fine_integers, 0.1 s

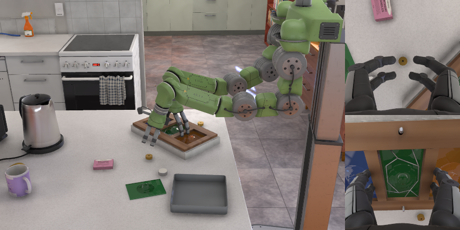R 557 51 48, 0 0 -100, -80 60 0, 126, tips 18 -74 146, 18 73 146, -18 73 146, -18 -73 146. L 626 266 84, 35 4 -94, 7 -100 -1, 32, tips 19 28 133, 18 -21 129, -18 -21 129, -18 22 129. Base. Camera 229 1769 918, 17 -89 -42, -98 -19 -1
55744,5146,4790,13967,-28098,-40,12610,1847,-7354,14560,1842,7292,14615,-1842,7282,14612,-1842,-7321,14599,62561,26644,8418,-30625,-1065,-5567,3246,1878,2793,13252,1842,-2052,12910,-1842,-2066,12898,-1842,2171,12924,0,0,0

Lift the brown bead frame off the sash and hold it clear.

55721,5164,5987,13984,-28118,-15,11569,1849,-5479,14986,1842,3577,15197,-1842,3482,15186,-1842,-3030,15148,62536,26651,8450,-30625,-1063,-5568,3339,1877,2464,13045,1842,-2486,13060,-1842,-2456,13055,-1842,2528,13076,-3,2,-1
